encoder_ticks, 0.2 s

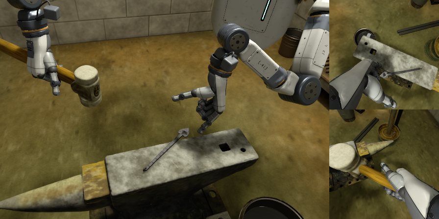R joints 76 51 -66 46 89 -85 2, 501 -365 109, -46 30 -84, 87 -1 -49, 0, tips 63 97 78, 21 32 76, 5 30 63, -11 29 57, -27 33 62. L joints 35 8 -49 113 22 -114 162, 416 -28 76, 39 -63 -68, 0 -74 68, 71, tips 15 12 123, 15 -105 124, 6 -43 75, -10 -40 66, -21 -39 60. Torso joints 457. Camera 850 93 539, -64 -29 -71, -47 88 6
2911,2626,1295,2567,3063,1078,2073,0,63,97,78,21,32,76,5,30,63,-11,29,57,-27,33,62,2443,2143,1494,3336,2299,751,3892,71,15,12,123,15,-105,124,6,-43,75,-10,-40,66,-21,-39,60,457

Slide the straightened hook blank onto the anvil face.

2908,2632,1308,2561,3084,1076,2060,0,64,96,79,22,31,66,6,33,57,-12,32,50,-27,34,59,2448,2142,1492,3334,2301,747,3887,70,15,10,124,15,-104,124,6,-43,74,-10,-41,66,-21,-39,59,457
